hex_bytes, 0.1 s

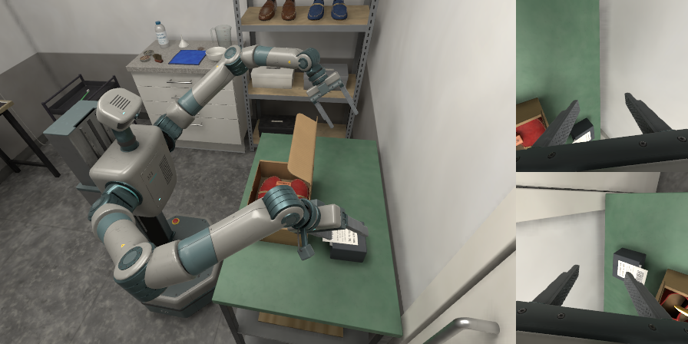R 187 659 408, 64 74 20, -76 58 29, 92. L 288 662 923, 52 74 -43, 82 -58 -2, 92. Base. Camera 929, -5 71 70, 100 7 0

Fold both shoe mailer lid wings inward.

7CD8397EC8008008004847CB7CC7F0800800800476800800800
